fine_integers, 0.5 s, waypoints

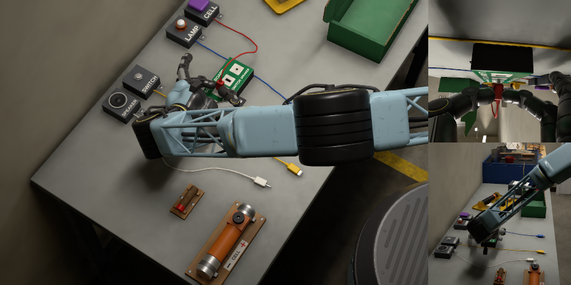R 737 61 57, -10 -86 -51, 99 -12 0, 9, tips 0 -19 157, 30 94 177, 0 14 161, -30 94 176. Camera 338 886 1456, 22 -43 -88, -91 -41 -3
73729,6115,5681,16963,15066,-9662,943,0,-1916,15730,3034,9404,17664,0,1357,16053,-3034,9382,17631

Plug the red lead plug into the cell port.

73748,6058,5247,16962,15096,-9651,0,0,-405,14721,3034,9345,17667,0,-1042,14450,-3034,9424,17626
